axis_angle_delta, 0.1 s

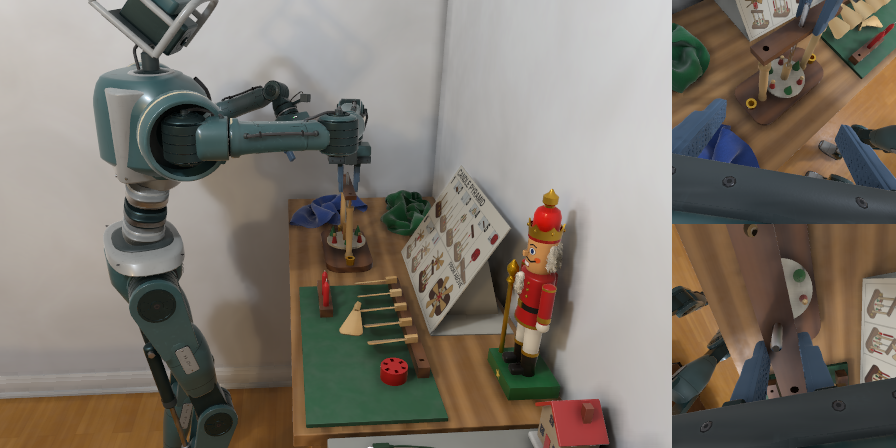R 508 -36 209, -1 0 -100, 94 -33 -1, 29. L 466 153 258, 21 -64 -74, -95 -32 0, 110. Base. Camera -176 -1421 773, 39 83 -40, 91 -42 1

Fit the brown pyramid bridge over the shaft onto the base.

right position: 0.0 0.0 -0.5; rotation: 0.42 -0.90 0.12 0.1; gripper: 0.1
left position: 0.0 0.0 0.0
base: 0.0 0.0 0.0
